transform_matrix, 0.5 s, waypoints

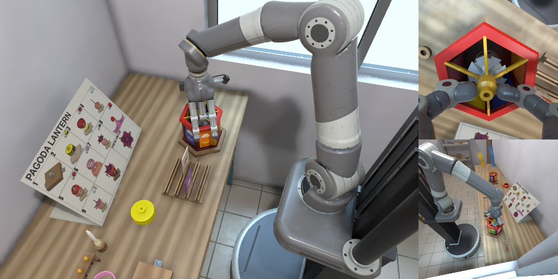R 521 -159 156, 0 0 -100, -52 85 0, 23, tips 0 -26 158, 30 124 157, 0 20 160, -30 125 157. Base. Camera 190 511 970, 25 -55 -79, -92 -38 -2
matrix: -0.853 -0.522 0.000 0.521 -0.522 0.853 -0.004 -0.159 0.002 -0.003 -1.000 0.156; gripper: 0.023; thumb: 0.000 -0.026 0.158; index: 0.030 0.124 0.157; middle: 0.000 0.020 0.160; ring: -0.030 0.125 0.157
base: 0.000 0.000 0.000

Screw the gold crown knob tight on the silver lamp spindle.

matrix: -0.948 0.318 -0.003 0.524 0.318 0.948 -0.002 -0.159 0.002 -0.003 -1.000 0.156; gripper: 0.006; thumb: 0.000 -0.018 0.155; index: 0.030 0.110 0.169; middle: 0.000 0.009 0.154; ring: -0.030 0.110 0.169
